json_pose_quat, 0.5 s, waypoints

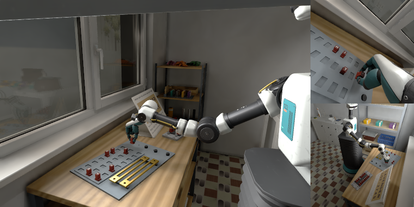R 702 -328 79, 1 0 -100, 93 -36 0, 5, tips 15 32 124, 16 60 126, 7 44 70, -10 41 62, -22 39 56. Base. Camera 346 625 544, 22 -94 -25, -97 -24 2
{"arm": {"position": [0.702, -0.328, 0.079], "rotation": [0.001, 0.824, 0.566, 0.003], "gripper": 0.005, "thumb": [0.015, 0.032, 0.124], "index": [0.016, 0.060, 0.126], "middle": [0.007, 0.044, 0.070], "ring": [-0.010, 0.041, 0.062], "little": [-0.022, 0.039, 0.056]}, "base": [0.000, 0.000, 0.000]}

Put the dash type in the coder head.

{"arm": {"position": [0.583, -0.492, 0.096], "rotation": [-0.002, 0.828, 0.561, -0.001], "gripper": 0.000, "thumb": [0.017, 0.035, 0.124], "index": [0.016, 0.057, 0.125], "ring": [-0.010, 0.041, 0.061]}}
